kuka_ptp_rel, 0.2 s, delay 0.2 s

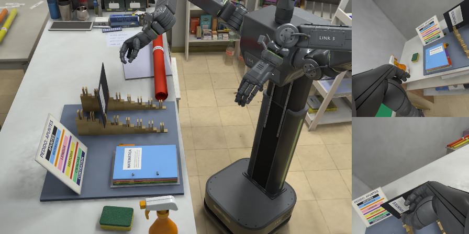R joints 133 45 -124 105 -114 58 -20, 634 -196 285, 68 53 -52, 44 -85 -30, 15, tips 13 26 104, 20 53 106, 5 53 105, -8 34 55, -17 33 50. L joints -11 130 38 121 105 -64 55, 444 222 306, 0 0 -100, -100 0 0, 81, tips 13 10 103, 18 -89 104, 3 -90 105, -11 -90 102, -24 -88 86. Torso joints 804. Base. Camera 1166 801 990, -45 -60 -66, -80 59 1

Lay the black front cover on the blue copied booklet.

R: PTP_REL {A1 -2.69, A2 3.28, A3 1.39, A4 -4.24, A5 1.56, A6 -5.50, A7 -14.90}
R: GRIP(14.9)
L: PTP_REL {A1 -0.03, A2 0.07, A3 0.05, A4 -0.12, A5 0.09, A6 -0.03, A7 -0.08}
